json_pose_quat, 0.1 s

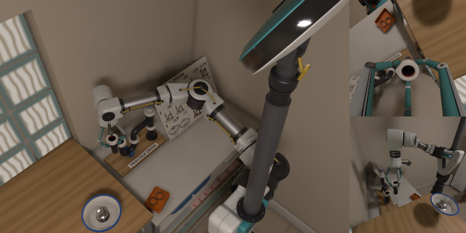R 662 49 281, 0 0 -100, 87 50 0, 38, tips 0 -25 198, 22 14 199, -21 13 199. Base. Camera -141 495 1522, 44 -46 -77, -72 -69 0
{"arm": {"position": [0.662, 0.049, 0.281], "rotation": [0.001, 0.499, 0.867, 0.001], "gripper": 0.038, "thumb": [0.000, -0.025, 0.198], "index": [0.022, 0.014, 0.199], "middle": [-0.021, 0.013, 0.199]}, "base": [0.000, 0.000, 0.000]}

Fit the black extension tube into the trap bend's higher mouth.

{"arm": {"position": [0.697, 0.000, 0.287], "rotation": [0.003, 0.499, 0.866, -0.001], "gripper": 0.023, "thumb": [0.000, 0.006, 0.188], "index": [-0.018, -0.011, 0.180], "middle": [0.018, -0.010, 0.181]}}
